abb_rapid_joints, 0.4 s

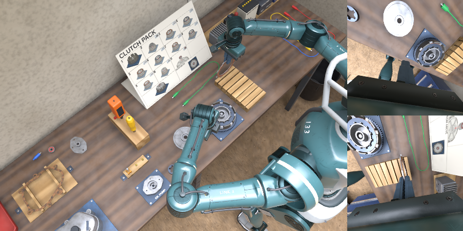R joints 83 18 -74 71 79 -100 -38, 551 -81 178, 2 2 -100, 100 0 2, 3. L joints 100 59 -104 121 98 -73 78, 382 192 145, -2 -20 -98, 32 -93 18, 0. Torso joints 406. Base. Camera 82 597 1328, 34 -27 -90, -68 -74 -4
T_ROB_R: MoveAbsJ [83.2,17.5,-73.8,71.4,78.9,-99.9,-38.1], vmax, fine, tool0;
T_ROB_R: g_MoveTo 2.7;
T_ROB_L: MoveAbsJ [99.8,58.7,-104.1,120.5,98.5,-73.3,78.2], vmax, fine, tool0;
T_ROB_L: g_MoveTo 0.0;
Set_torso [406.2];
Set_base [0.0,0.0,0.0];

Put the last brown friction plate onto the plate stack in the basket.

T_ROB_R: MoveAbsJ [85.1,10.0,-74.2,75.9,74.1,-96.9,-29.0], vmax, fine, tool0;
T_ROB_R: g_MoveTo 0.1;
T_ROB_L: MoveAbsJ [99.9,58.7,-104.0,120.6,98.6,-73.4,78.3], vmax, fine, tool0;
T_ROB_L: g_MoveTo 0.4;
Set_torso [405.3];
